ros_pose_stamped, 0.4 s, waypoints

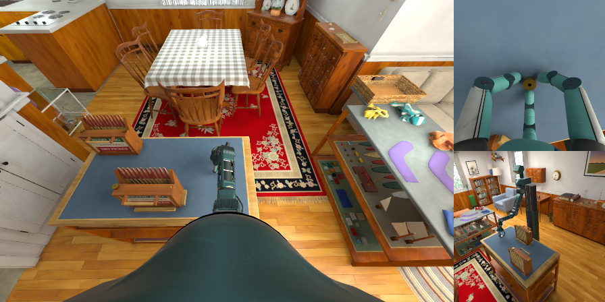R 573 46 885, 0 0 -100, -85 -52 0, 35, tips 0 -26 152, 22 13 152, -22 13 153. Base. Camera 103 1 1692, 59 1 -81, 1 -100 0
pose: {position: {x: 0.5733, y: 0.0459, z: 0.8853}, orientation: {x: 0.872, y: -0.489, z: 0.001, w: 0.000}}
gripper: {position: 0.0351}
thumb: {thumb_x: 0.0000, thumb_y: -0.0264, thumb_z: 0.1524}
index: {index_x: 0.0221, index_y: 0.0128, index_z: 0.1523}
middle: {middle_x: -0.0223, middle_y: 0.0129, middle_z: 0.1525}
base: {forward: 0.0000, left: 0.0000, turn_left: 0.000}

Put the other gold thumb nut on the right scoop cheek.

pose: {position: {x: 0.5734, y: 0.0460, z: 0.8848}, orientation: {x: 0.872, y: -0.489, z: 0.002, w: 0.000}}
gripper: {position: 0.0271}
thumb: {thumb_x: 0.0000, thumb_y: -0.0214, thumb_z: 0.1524}
index: {index_x: 0.0181, index_y: 0.0108, index_z: 0.1523}
middle: {middle_x: -0.0183, middle_y: 0.0099, middle_z: 0.1525}
base: {forward: -0.0001, left: 0.0000, turn_left: 0.000}
